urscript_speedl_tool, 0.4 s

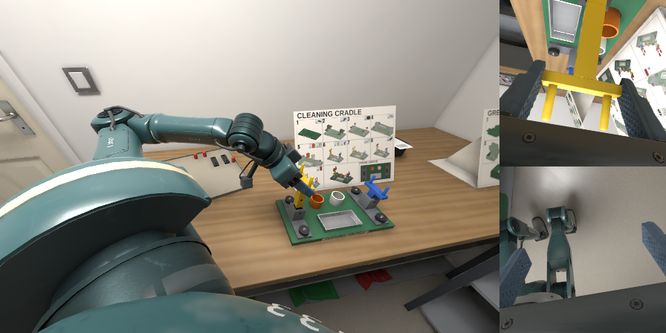R 435 146 -134, 0 100 0, 65 0 -76, 110. L 137 293 324, 69 71 12, -17 0 99, 71. Base. Head 49 37. Camera 468, 0 60 80, 100 0 0

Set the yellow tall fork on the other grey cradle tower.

speedl(in_tool([0.000, 0.000, 0.000, 0.00, 0.00, 0.00]), a=5) # right
rq_move(0) # right
speedl(in_tool([0.015, 0.000, 0.018, 0.00, 0.00, 0.00]), a=5) # left
rq_move(113) # left
set_base([0.000, 0.000, 0.000])
set_head([0.00, 0.00])
